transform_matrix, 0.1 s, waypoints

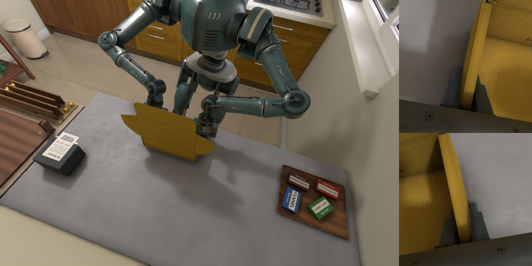R 462 -16 23, 40 7 -91, 24 -97 3, 14. L 406 215 23, 39 11 -91, 24 -97 -2, 14. Base. Camera 804 386 762, -51 -24 -83, -52 85 8
right matrix: 0.886 0.239 0.398 0.462 0.229 -0.971 0.074 -0.016 0.404 0.025 -0.914 0.023; gripper: 0.014
left matrix: 0.887 0.241 0.395 0.406 0.213 -0.970 0.114 0.215 0.410 -0.017 -0.912 0.023; gripper: 0.014
base: 0.000 0.000 0.000

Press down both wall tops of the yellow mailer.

right matrix: 0.886 0.238 0.397 0.462 0.227 -0.971 0.075 -0.017 0.404 0.023 -0.915 0.012
left matrix: 0.888 0.238 0.393 0.406 0.210 -0.971 0.114 0.217 0.408 -0.019 -0.913 0.011
base: 0.000 -0.001 0.000
